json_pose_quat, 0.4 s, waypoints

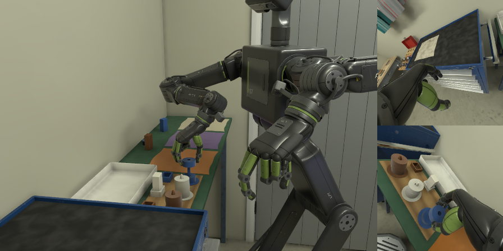R 344 -11 85, 0 0 -100, 100 -1 0, 41, tips 15 17 124, 24 73 125, 7 73 125, -10 43 56, -22 42 51. L 331 529 237, 1 0 -100, -99 -17 -1, 64, tips 15 -7 125, 24 -86 125, 6 -86 125, -10 -40 66, -22 -39 60. Base. Camera 620 1065 532, -24 -93 -28, -97 26 -2
{"right": {"position": [0.344, -0.011, 0.085], "rotation": [0.003, -0.709, -0.705, 0.000], "gripper": 0.041, "thumb": [0.015, 0.017, 0.124], "index": [0.024, 0.073, 0.125], "middle": [0.007, 0.073, 0.125], "ring": [-0.010, 0.043, 0.056], "little": [-0.022, 0.042, 0.051]}, "left": {"position": [0.331, 0.529, 0.237], "rotation": [0.003, -0.764, 0.645, -0.002], "gripper": 0.064, "thumb": [0.015, -0.007, 0.125], "index": [0.024, -0.086, 0.125], "middle": [0.006, -0.086, 0.125], "ring": [-0.010, -0.040, 0.066], "little": [-0.022, -0.039, 0.060]}, "base": [0.000, 0.000, 0.000]}

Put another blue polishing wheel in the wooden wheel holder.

{"right": {"position": [0.344, -0.011, 0.074], "gripper": 0.026, "thumb": [0.016, 0.030, 0.122], "index": [0.023, 0.067, 0.124], "middle": [0.006, 0.065, 0.123], "little": [-0.021, 0.041, 0.051]}, "left": {"position": [0.332, 0.529, 0.237], "ring": [-0.010, -0.040, 0.065], "little": [-0.021, -0.039, 0.060]}}
